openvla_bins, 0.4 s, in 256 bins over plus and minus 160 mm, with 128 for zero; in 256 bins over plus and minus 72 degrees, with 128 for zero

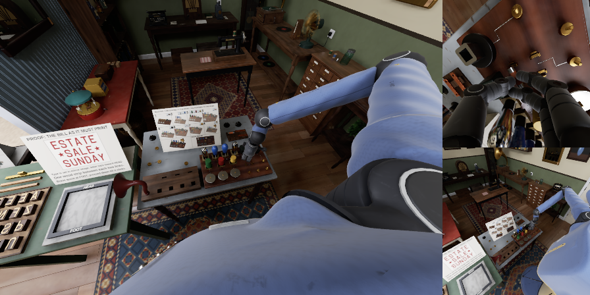R 164 49 964, -5 40 92, -31 86 -39, 0, tips 0 -13 176, 15 9 175, -15 -5 163. Base. Head -20 54. Camera 886, 0 -58 -82

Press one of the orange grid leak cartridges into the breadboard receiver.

128 132 134 128 128 128 0 128 128 128 128 128 128 128 128 128 128 128 128 128 128
